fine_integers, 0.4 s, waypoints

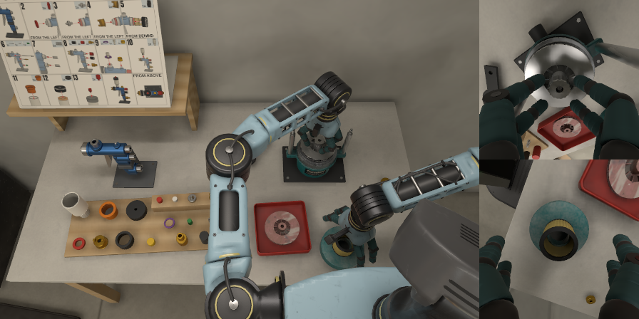R 280 -33 105, 0 0 -100, 87 50 0, 112, tips 18 -73 127, 19 72 128, -19 72 128, -19 -72 128. L 546 27 145, 0 0 -100, -55 -83 0, 34, tips 18 25 130, 19 -25 131, -19 -23 130, -19 22 130. Base. Camera -10 200 1032, 49 5 -87, 2 -100 -4
28030,-3335,10523,15712,27167,-59,11170,1844,-7260,12721,1857,7198,12758,-1857,7177,12754,-1857,-7247,12761,54589,2701,14467,30068,-9078,-49,3370,1803,2518,13047,1857,-2472,13081,-1857,-2266,13003,-1857,2244,13008,0,0,0

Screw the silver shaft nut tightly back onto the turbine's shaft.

28026,-3371,10524,15711,27167,-58,11170,1835,-7338,12680,1857,7263,12695,-1857,7184,12747,-1857,-7232,12771,54599,1843,14428,30064,9041,-64,3316,1903,2512,13147,1857,-2441,13074,-1857,-2506,13091,-1857,2473,13091,-5,-1,0
